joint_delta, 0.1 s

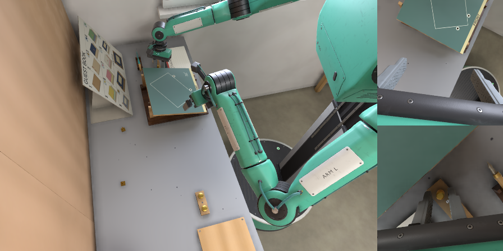R joints 45 28 -47 41 66 -67 -75, 698 -363 32, 6 23 -97, 96 -27 0, 26. L joints 38 23 -55 112 45 -86 5, 515 2 257, 21 -37 -91, -87 -50 1, 110. Torso joints 855. Base. Camera 588 581 1019, -3 -53 -85, -100 0 4

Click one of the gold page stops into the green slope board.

R501499500499500499499474 B500500500
